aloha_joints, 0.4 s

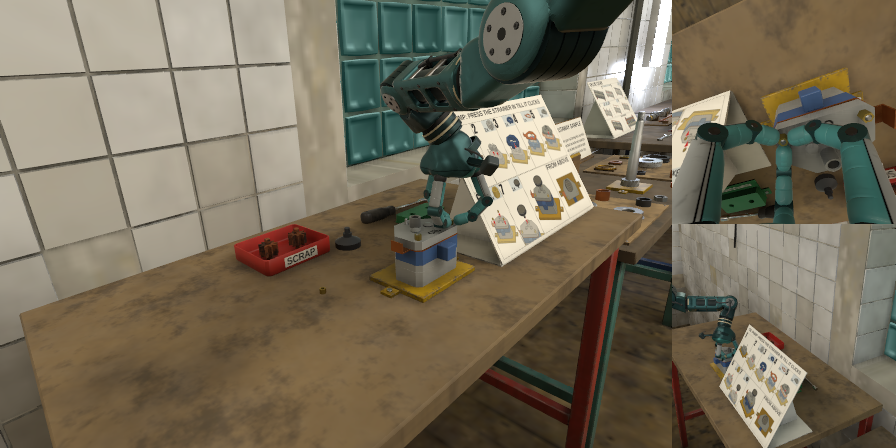R joints 14 39 48 -35 -105 -65, 516 -172 89, 0 1 -100, 68 74 1, 12, tips 0 -15 136, 12 7 136, -12 7 136. Torso joints 842. Base. Camera 67 351 346, 79 -51 -34, -56 -82 -8
[0.246, 0.673, 0.835, -0.618, -1.833, -1.140, 0.08, 0.000, -0.015, 0.136, 0.012, 0.007, 0.136, -0.012, 0.007, 0.136, 0.842, 0.000, 0.000, 0.000]

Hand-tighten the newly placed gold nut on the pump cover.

[0.228, 0.465, 1.208, -0.685, -1.518, -1.793, 0.07, 0.000, -0.015, 0.136, 0.012, 0.007, 0.136, -0.012, 0.006, 0.136, 0.842, 0.000, 0.000, 0.000]
